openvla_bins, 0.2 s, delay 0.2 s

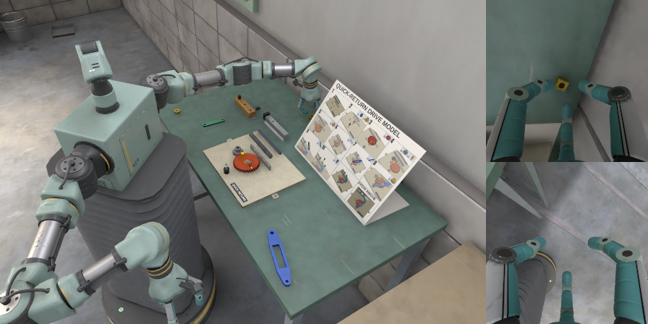R -151 373 939, 25 84 49, -83 44 -34, 75, tips 0 -46 147, 39 23 146, -39 22 146. L 314 -237 1691, 20 59 78, 28 -80 53, 43, tips 0 29 147, 25 -15 147, -26 -15 146. Base. Camera 1057, -1 -72 -70

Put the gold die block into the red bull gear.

128 128 128 128 128 128 135 128 128 128 128 128 128 128 128 128 128 137 135 127 127 127 77 128 128 128 128 128 128 128 128 128 128 128 128
